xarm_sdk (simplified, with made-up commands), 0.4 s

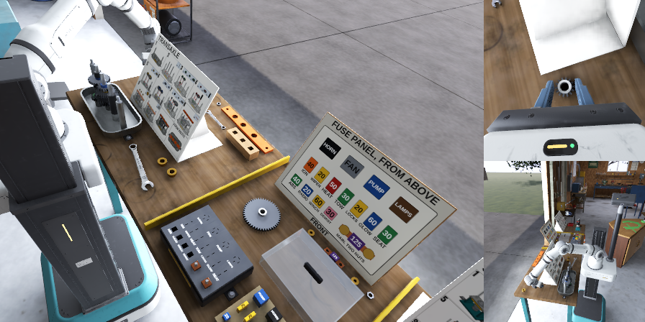R 383 -470 27, -57 9 -82, 14 99 1, 40. Base. Camera -777 -122 774, 56 -43 -71, -49 -86 13
arm.set_servo_cartesian([383.5, -470.4, 27.0, 179.4, -35.0, 172.3])
arm.set_gripper_position(308)
base.move(0.0, 0.0, 0.0)

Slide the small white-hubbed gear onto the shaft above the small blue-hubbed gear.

arm.set_servo_cartesian([382.8, -470.7, 27.0, 179.4, -34.9, 172.3])
arm.set_gripper_position(0)
base.move(-0.1, 0.0, 0.0)
